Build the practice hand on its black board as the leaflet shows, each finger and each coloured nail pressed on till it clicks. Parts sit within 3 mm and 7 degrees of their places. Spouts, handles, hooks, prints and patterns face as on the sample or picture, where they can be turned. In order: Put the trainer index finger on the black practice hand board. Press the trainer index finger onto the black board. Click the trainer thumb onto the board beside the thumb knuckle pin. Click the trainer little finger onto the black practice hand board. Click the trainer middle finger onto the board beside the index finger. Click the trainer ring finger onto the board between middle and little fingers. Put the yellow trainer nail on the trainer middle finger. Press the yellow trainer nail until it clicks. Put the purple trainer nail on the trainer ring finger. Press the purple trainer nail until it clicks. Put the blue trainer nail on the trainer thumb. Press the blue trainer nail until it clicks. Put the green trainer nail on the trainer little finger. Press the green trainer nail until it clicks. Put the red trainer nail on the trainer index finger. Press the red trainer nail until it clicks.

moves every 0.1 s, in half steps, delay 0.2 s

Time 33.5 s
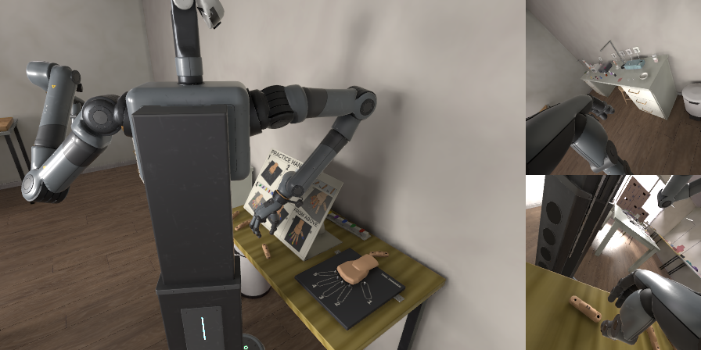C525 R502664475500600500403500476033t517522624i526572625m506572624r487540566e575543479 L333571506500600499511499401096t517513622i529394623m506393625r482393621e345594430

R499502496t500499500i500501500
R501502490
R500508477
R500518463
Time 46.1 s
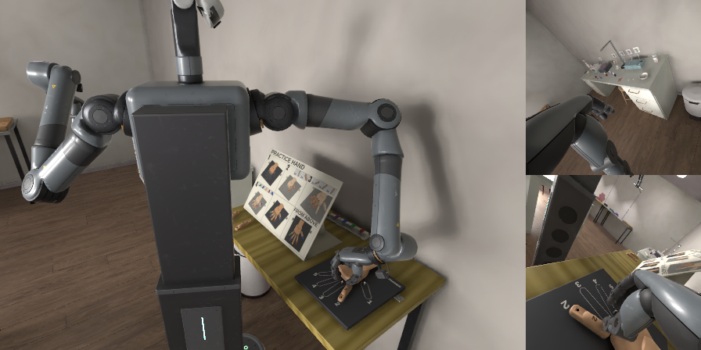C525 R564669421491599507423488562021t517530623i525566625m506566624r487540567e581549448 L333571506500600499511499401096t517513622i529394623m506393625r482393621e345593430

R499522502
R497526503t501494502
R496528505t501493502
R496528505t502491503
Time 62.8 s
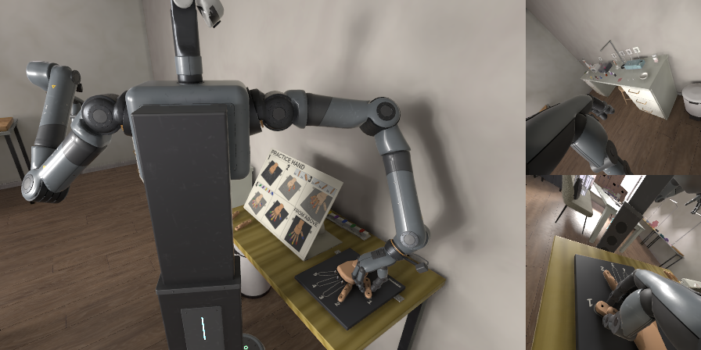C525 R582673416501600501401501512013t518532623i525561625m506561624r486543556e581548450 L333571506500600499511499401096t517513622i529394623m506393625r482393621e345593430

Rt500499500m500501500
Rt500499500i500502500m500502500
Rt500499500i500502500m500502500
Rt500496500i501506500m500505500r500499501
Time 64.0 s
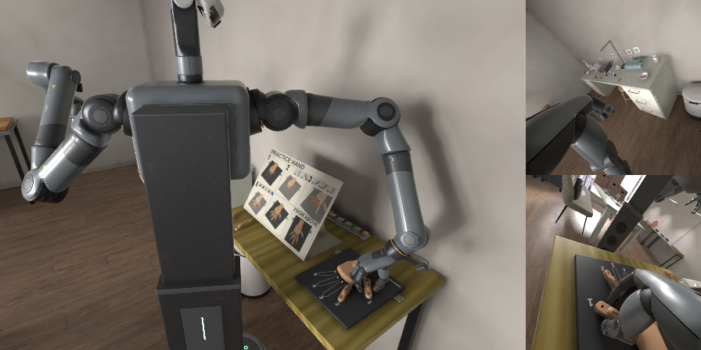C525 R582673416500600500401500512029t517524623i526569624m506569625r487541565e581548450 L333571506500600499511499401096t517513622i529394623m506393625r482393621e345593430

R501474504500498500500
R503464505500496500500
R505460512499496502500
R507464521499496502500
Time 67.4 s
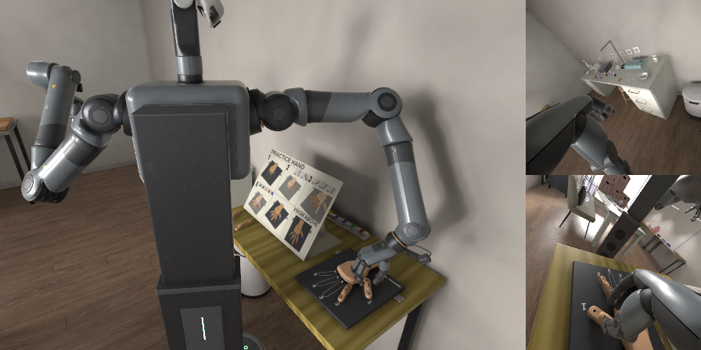C525 R582666416498600501400498507026t517525624i525567624m506568625r487540566e581542450 L333571506500600499511499401096t517513622i529394623m506393625r482393621e345593430

R490502514503500520500
R490504514501500519500
R490504514500500515500
R493504510501500511500
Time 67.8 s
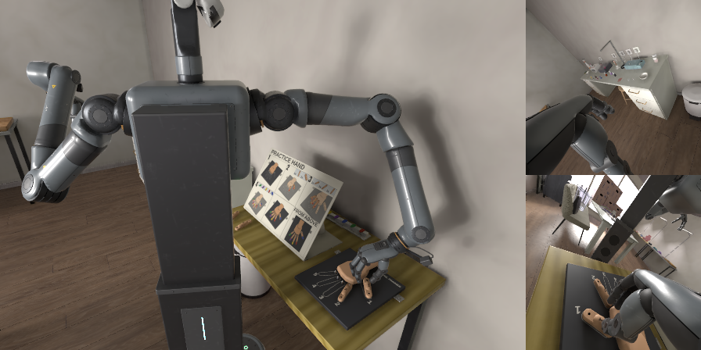C525 R579666419484599502402484507026t517526624i525567624m506568625r487540566e581548450 L333571506500600499511499401096t517513622i529394623m506393625r482393621e345593430

R496506505
R495508503501502502500
Rt498500500
R497508503
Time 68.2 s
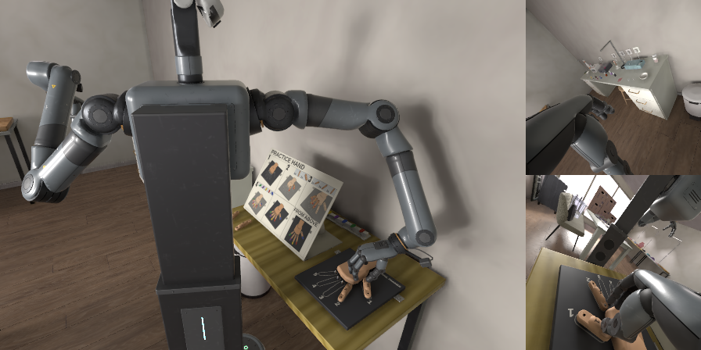C525 R578666420478598502403478507026t518526624i525567624m506568625r487540566e581550450 L333571506500600499511499401096t517513622i529394623m506393625r482393621e345593430

hold
hold
R497506503500500500500
R497506503501502496500t498500500
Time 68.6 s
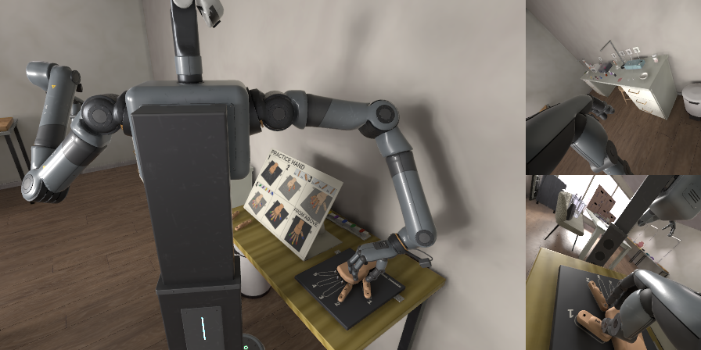C525 R578666420478598502403478508025t517526623i525567624m506568625r487540566e581550450 L333571506500600499511499401096t517513622i529394623m506393625r482393621e345593430

R499502498501504490500
R501500490498504485500
R506498479497506480500
R508498473498508479500t501500500
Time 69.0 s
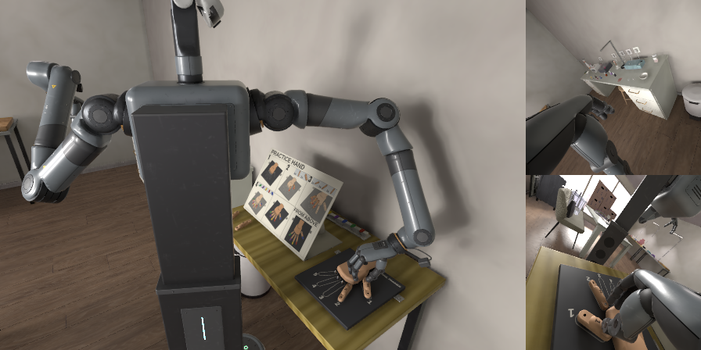C525 R578667420484599502402483510025t516526623i525567624m506568625r487540566e581547450 L333571506500600499511499401096t517513622i529394623m506393625r482393621e345593430

R507502475499506481500
R505508483499504487500
R506518487498502493500
R505528491
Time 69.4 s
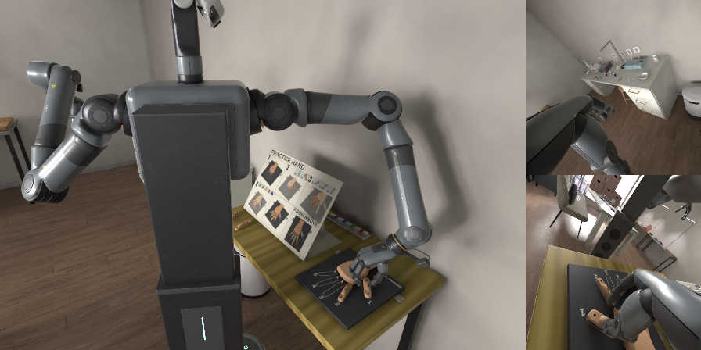C525 R580667415498600501401497515025t517526623i525567624m506568625r487540566e581544449 L333571506500600499511499401096t517513622i529394623m506393625r482393621e345593430

R504528495e498530499
R501520498e498526506
R500512500e498512506
Re499504502
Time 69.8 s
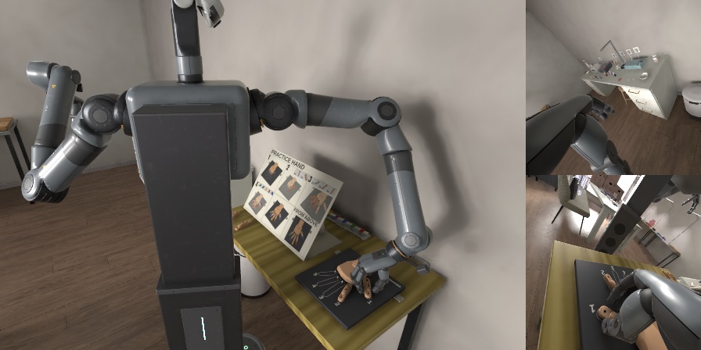C525 R581672413499600500401499515025t517526623i525567624m506568625r487540566e581549449 L333571506500600499511499401096t517513622i529394623m506393625r482393621e346593429

R500498500
hold
Rt500502500i500498500m500497500
R502500501500496500500t500503500i500499500m500498500
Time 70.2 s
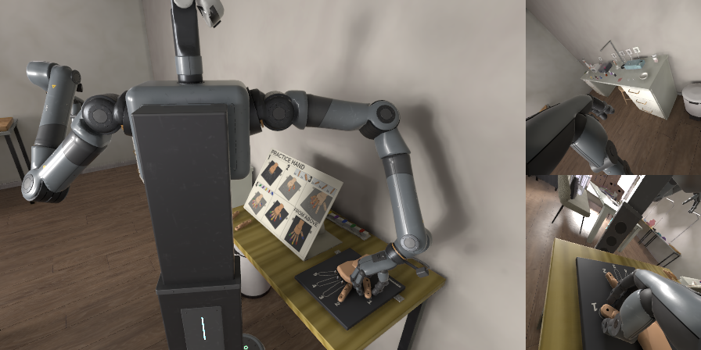C525 R581673413499600500401499515025t517526623i525567624m506568625r487540566e581550449 L333571506500600499511499401096t517513622i529394623m506393625r482393621e345593430

R504500499500492500500t501510498i500496499m500496498r500500498
R504500499500488500500t500501500i500499500m500499500r500500501
R502500501500490500500t501506498i500497499m500496499r500500499
R502500501500494500500t501506498i500496499m500496499r500500497
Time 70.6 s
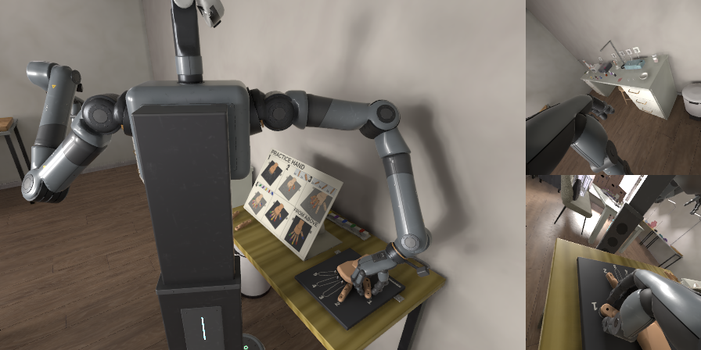C525 R582673413500600500401500511018t517531623i525565624m506565624r487540565e581550450 L333571506500600499511499401096t517513622i529394623m506393625r482393621e345593430

Rr500500497
Rt500505499r500500497
Rr500500497
Rt500503500i500498500m500498500r500500498
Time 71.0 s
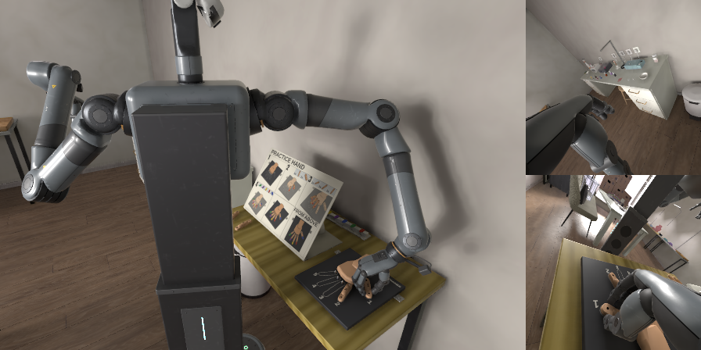C525 R582673413500600500400500507016t517532622i525564624m506564624r487540563e581549450 L333571506500600499511499401096t517513622i529394623m506393625r482393621e345593430

Rt500501500i500499500m500499500r500500501
Rt500500499i500501500m500501500
Rt500499500i500502500
Rm500501500
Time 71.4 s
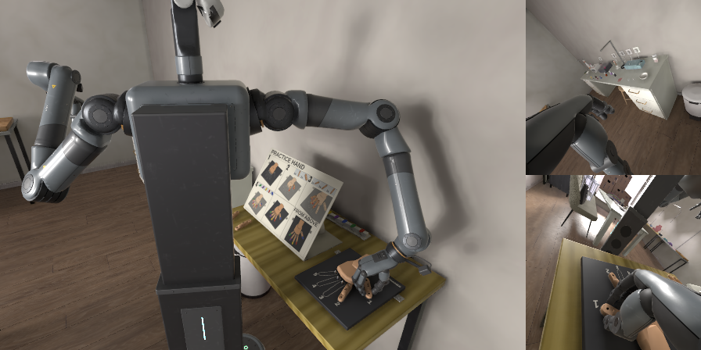C525 R582673413500600500400500507017t517531623i525564624m506564624r487540562e581549450 L333571506500600499511499401096t517513622i529394623m506393625r482393621e345593430

hold
R500498500i500499500
R500490500
R500482500
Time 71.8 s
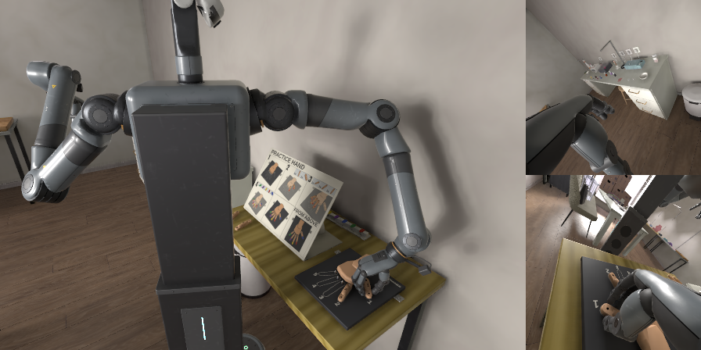C525 R582673413500600500400500507019t517530623i525566624m506565624r487540563e581549450 L333571506500600499511499401096t517513622i529394623m506393625r482393621e345593430

R499476502501500502500
R498474506502500509500
R494478515502500515500t500499500i500501500m500502500r500500501
R492484523500500521500t500497500i500502500r500500503
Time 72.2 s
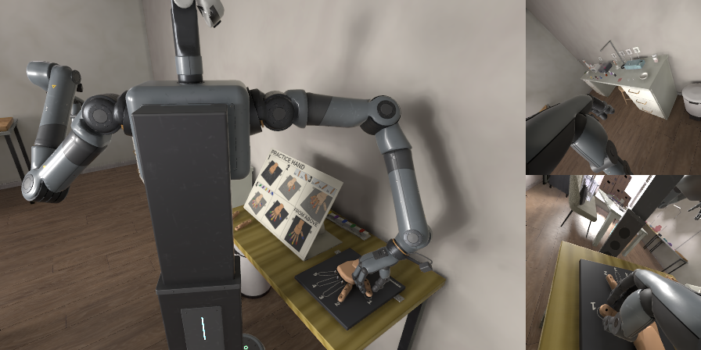C525 R582669413498600501400498507019t517530623i525565624m506565624r487540563e581546450 L333571506500600499511499401096t517513622i529394623m506393625r482393621e345593430

R488494526502500523500
R486502527502500521500t500497501
R488506521502502515500r500500501
R494506513500502508500r500500501
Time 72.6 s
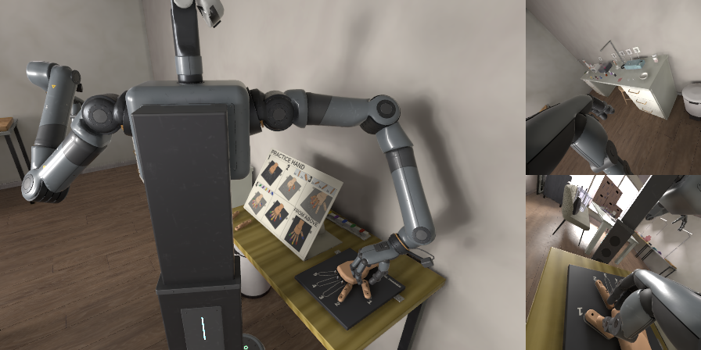C525 R579666418483599502402483507023t517528623i525567624m506567624r487540566e581549451 L333571506500600499511499401096t517513622i529394623m506393625r482393621e345593430

Rm500501500
Ri500501501
hold
R500500500
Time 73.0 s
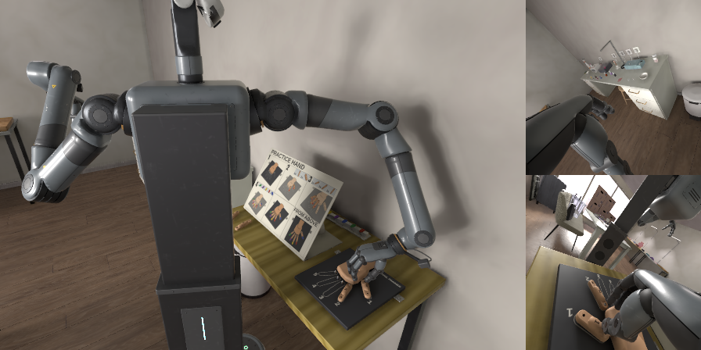C525 R578667421478597502403478508025t517526624i525568625m506568624r487540567e581551451 L333571506500600499511499401096t517513622i529394623m506393625r482393621e345593430

hold
R500498500501500498500
R501498498499500496500
R502496492499502489500
R504496487499504483500
R507496477498506479500
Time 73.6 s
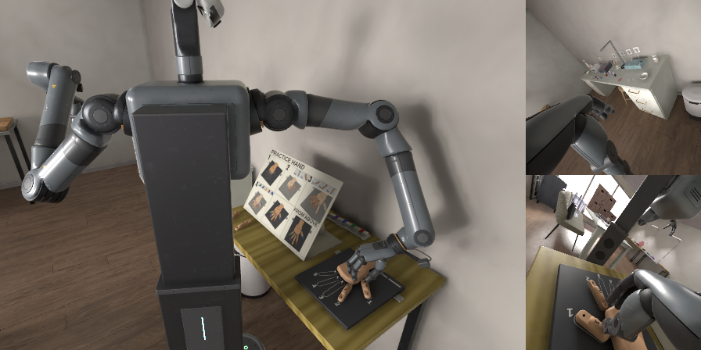C525 R578667420480598502402480508026t517526624i525568625m506568624r487540567e581548451 L333571506500600499511499401096t517513622i529394623m506393625r482393621e345593430

R508498473498506479500
R508502477499504483500
R507508483499502487500
R506520487
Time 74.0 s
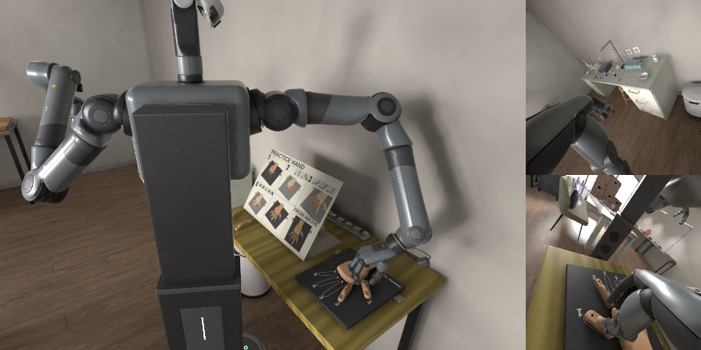C525 R580667415495600501401495512026t517526624i525568625m506568624r487540567e581544450 L333571506500600499511499401096t517513622i529394623m506393625r482393621e345593430

R505528491499500498500
R503528497
R501520498
R498510499
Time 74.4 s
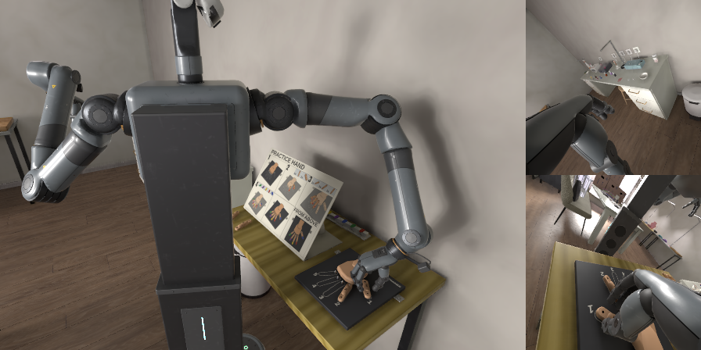C525 R581671413499600500401499513026t517526624i525568625m506568624r487540567e581548449 L333571506500600499511499401096t517513622i529394623m506393625r482393621e345593430

hold
hold
R502500501500496500500t500502500i500497500m500498501
R504500499500490500500t500504499i500497499m500499500
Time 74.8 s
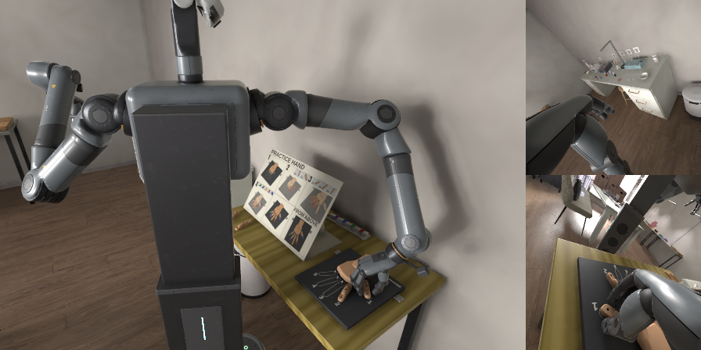C525 R581673413500600500401500513026t517526624i525568625m506568624r487540567e581549449 L333571506500600499511499401096t517513622i529394623m506393625r482393621e345593430

R506500500500488500500t501508498i500495499m500497499r500500498
R504500501500488500500t500501500i500498500m500499500r500499500
R502500501i500500501m500499500r500500501
Rt500499500i500499500r500500501
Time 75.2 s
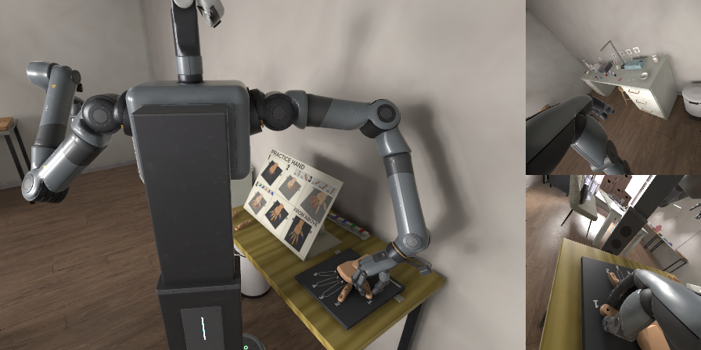C525 R582673413500600500400500505018t517531623i525564625m506566624r487540566e581549449 L333571506500600499511499401096t517513622i529394623m506393625r482393621e345593430

Rt501506499i500497499m500497499r500501498
Rt500499500i500500499m500499500r500501500
Rr500500501
Ri500502500
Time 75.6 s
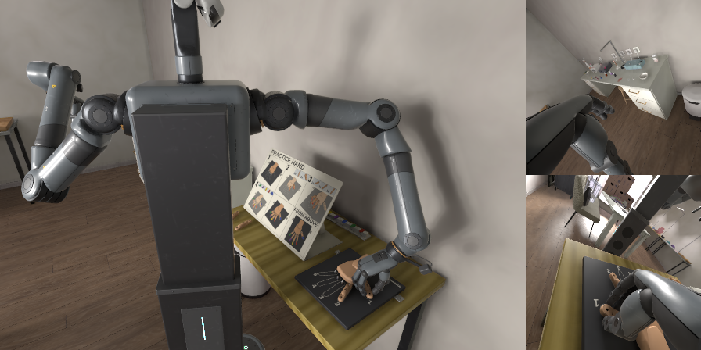C525 R582673413500600500400500504017t517531623i525564624m506565624r487541565e581549449 L333571506500600499511499401096t517513622i529394623m506393625r482393621e345593430

hold
hold
Rt500497500i500503500m500503500
hold
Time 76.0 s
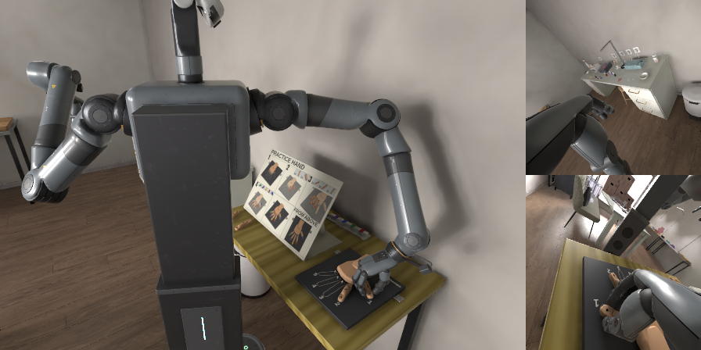C525 R582673413500600500400500504020t517528623i525565624m506565624r487540567e581549449 L333571506500600499511499401096t517513622i529394623m506393625r482393621e345593430

hold
hold
R500496500
R500488500
R500482500
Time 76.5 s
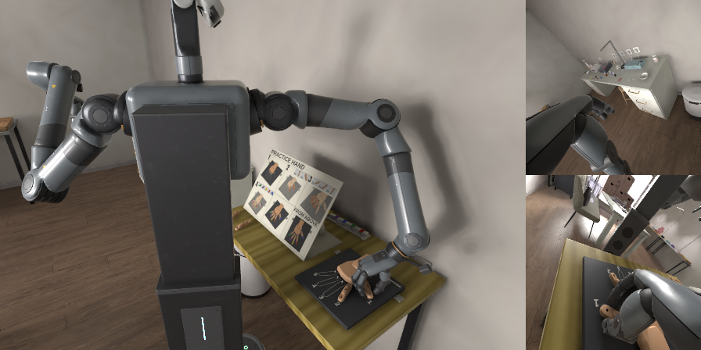C525 R582673413500600500400500504026t517526623i525568624m506568624r487540567e581549449 L333571506500600499511499401096t517513622i529394623m506393625r482393621e345593430

R499476502501500504500
R496474507502502509500
R493478517501504517500
R489486524502504523500
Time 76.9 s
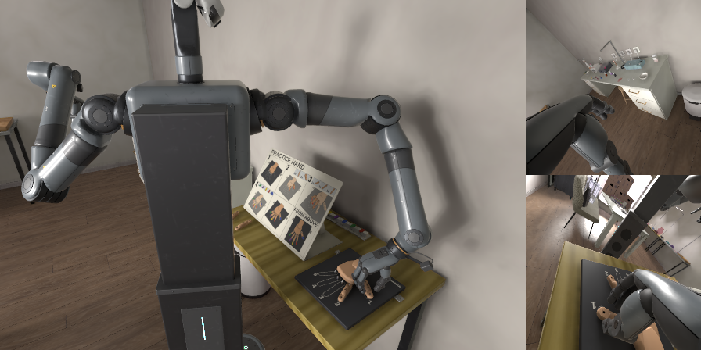C525 R582669413498600501400498504026t517526623i525568624m506568624r487540567e581545450 L333571506500600499511499401096t517513622i529394623m506393625r482393621e345593430

R488496528502502523500
R488502528501502519500
R490506520501502513500
R493506510500502508500
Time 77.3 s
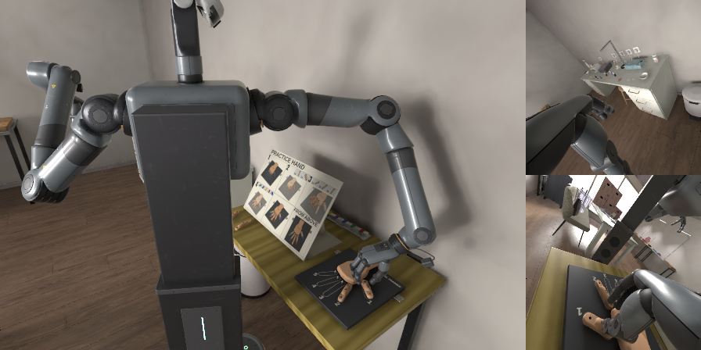C525 R579666419482598502402482506026t517526623i525568624m506568624r487540567e581549450 L333571506500600499511499401096t517513622i529394623m506393625r482393621e345593430

hold
hold
R501498498501498496500
R502498499500498494500
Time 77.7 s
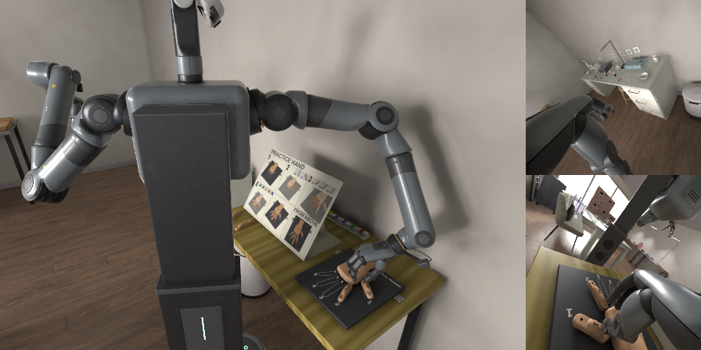C525 R578667421477597502403477508026t517526623i525568624m506568624r487540567e581551450 L333571506500600499511499401096t517513622i529394623m506393625r482393621e345593430

R504496493499496489500
R506496485501492484500
R512496479500490479500
R513498475500492479500
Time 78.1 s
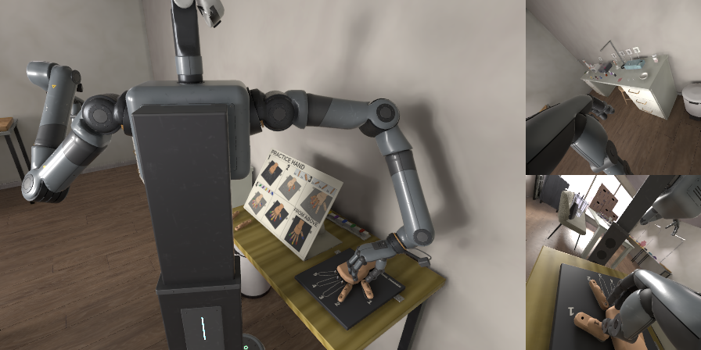C525 R578667420483599501402483505026t517526623i525568624m506568624r487540567e581546451 L333571506500600499511499401096t517513622i529394623m506393625r482393621e345593430

R513502477499492481500
R509508482500494485500
R507518490
R505528491e499532504
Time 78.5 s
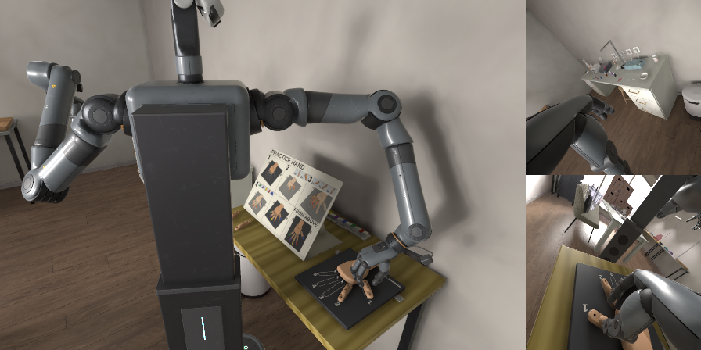C525 R582667415498600500400498499026t517526623i525568624m506568624r487540567e581543450 L333571506500600499511499401096t517513622i529394623m506393625r482393621e345593430

R504528495
R502522501
R501510498
hold
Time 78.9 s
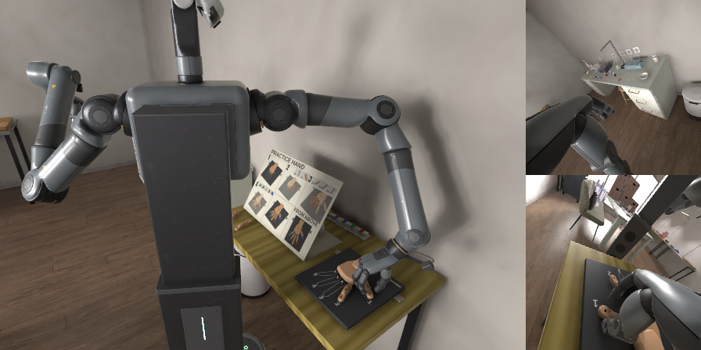C525 R583672413499600501400499498026t517526623i525568624m506568624r487540567e581549450 L333571506500600499511499401096t517513622i529394623m506393625r482393621e345593430

R498500499
hold
Rt500503500i500498500m500498500
R498500501500506500500t500504500i500499500m500499500r500500499
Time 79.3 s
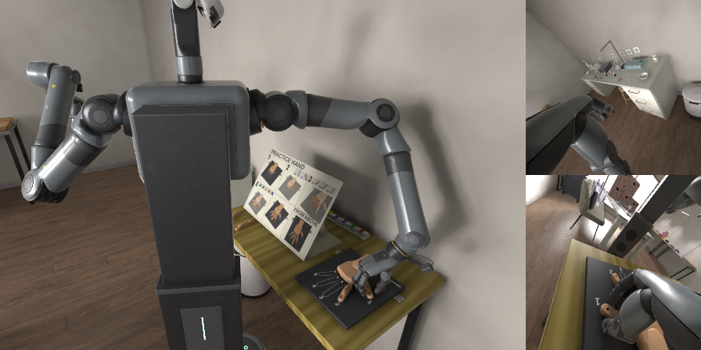C525 R583673413500600501400500498026t517526623i525568624m506568624r487540567e581549450 L333571506500600499511499401096t517513622i529394623m506393625r482393621e345593430

R496500501500512500500t501510498i500496499m500496499r500500498
R494500498500516500500t501500500i500501500m500501500r500500499
R496500499500516500500t501505499i500498500m500497500r500500499
Rt501507498i500496499m500496499r500500497
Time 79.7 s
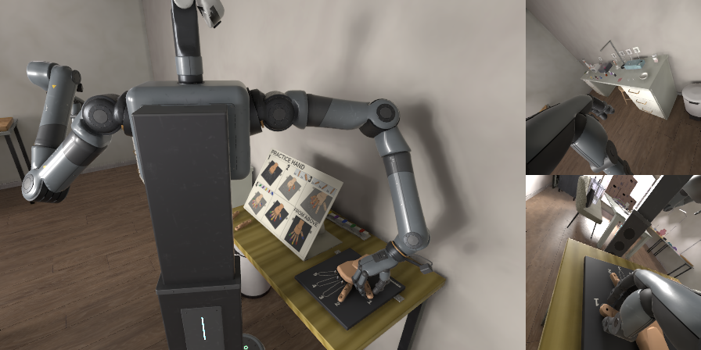C525 R582673413500600501400499504018t517531623i525566624m506566624r487540566e581549450 L333571506500600499511499401096t517513622i529394623m506393625r482393621e345593430

Rt500510497i500495499m500494498
Rt500507498m500496498r500500497
Rt500505499m500496499r500500497
Rt500503499i500498499m500497499r500500498
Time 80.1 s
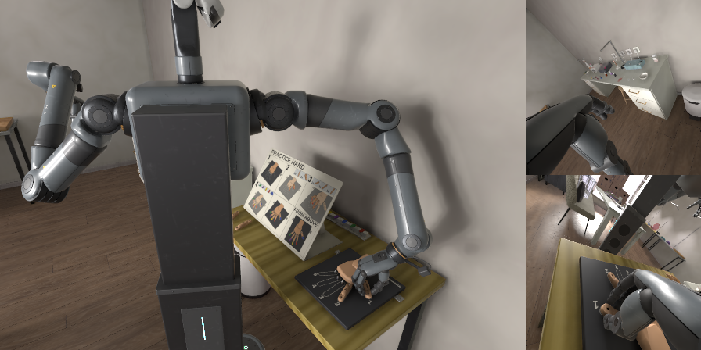C525 R582673413499600501400499510015t517533622i525565624m506565624r487540563e581550449 L333571506500600499511499401096t517513622i529394623m506393625r482393621e345593430

Rt500501500i500499500m500499500r500500501
Rt500500499i500501500m500501500
Rt500499500i500502500m500502500
hold
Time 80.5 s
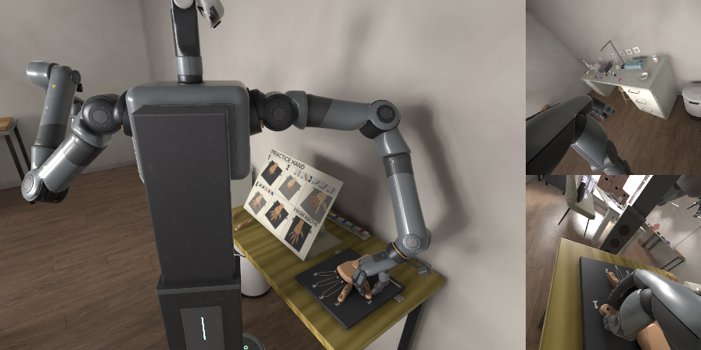C525 R582673413500600501400499510017t517532623i525565624m506565624r487540562e581550449 L333571506500600499511499401096t517513622i529394623m506393625r482393621e345593430

R498500499
R498498499
R500490500t500499500r500500501
R499482502t500497500m500501500r500500502
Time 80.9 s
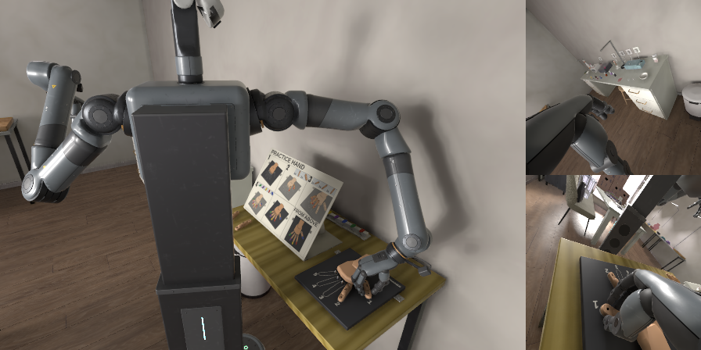C525 R582673413499600501400499510019t517531623i525566624m506566624r487540563e581550449 L333571506500600499511499401096t517513622i529394623m506393625r482393621e345593430

R499476504499500502500t500496501i500501501r500500503
R498474506500500508500t500496501
R494478515502500515500
R492484523502498521500r500500501
